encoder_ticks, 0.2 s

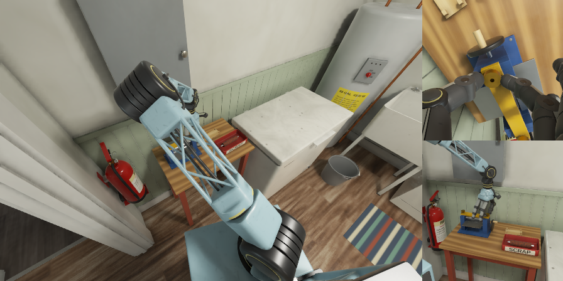R joints -39 52 -47 96 47 53 162, 759 103 160, 0 1 -100, -99 13 0, 23, tips 0 -25 176, 30 94 176, 0 21 178, -30 99 175. Torso joints 568. Camera 16 183 917, 64 -18 -75, -27 -96 0
1599,2639,1519,3142,2580,2652,3887,23,0,-25,176,30,94,176,0,21,178,-30,99,175,568

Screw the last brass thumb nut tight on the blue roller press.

1603,2637,1525,3142,2574,2649,3866,24,0,-25,176,30,95,176,0,22,178,-30,99,175,568
